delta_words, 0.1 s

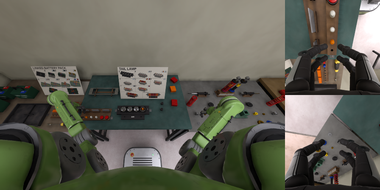R 474 692 253, 11 99 11, -63 -1 78, 37, tips 18 -27 147, 18 27 147, -18 27 147, -18 -27 147. L -485 735 291, 0 100 0, 0 0 -100, 25, tips 18 21 147, 18 -20 147, -18 -20 147, -18 20 147. Base. Head 0 57. Camera 819, 0 84 54, 100 0 0

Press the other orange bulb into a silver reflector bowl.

R right 0 tipaway 0 close 1i500500500m500500500r500500500 L left 2 down 4 tipaway 0t500500500i500500500m500500500r500500500 B500500500 E500499
